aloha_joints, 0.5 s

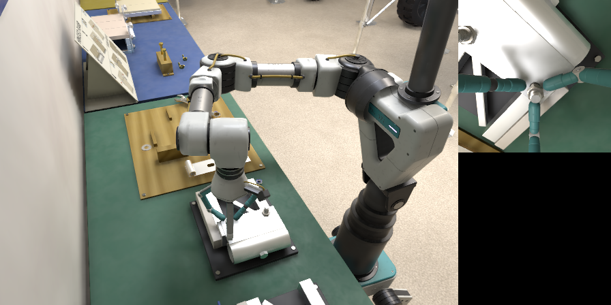R joints 102 19 -83 93 -88 98 -121, 518 45 45, 0 0 -100, 97 25 0, 24, tips 0 -18 167, 16 9 167, -16 9 168. Torso joints 212. Base. Camera 658 509 730, -21 -72 -66, -96 28 0
[1.784, 0.339, -1.442, 1.621, -1.540, 1.710, -2.104, 0.14, 0.000, -0.018, 0.167, 0.016, 0.009, 0.167, -0.016, 0.009, 0.168, 0.212, 0.000, 0.000, 0.000]

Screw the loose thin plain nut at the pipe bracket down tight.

[1.776, 0.337, -1.433, 1.620, -1.545, 1.714, -2.654, 0.14, 0.000, -0.018, 0.167, 0.016, 0.008, 0.167, -0.016, 0.009, 0.168, 0.212, 0.000, 0.000, 0.000]
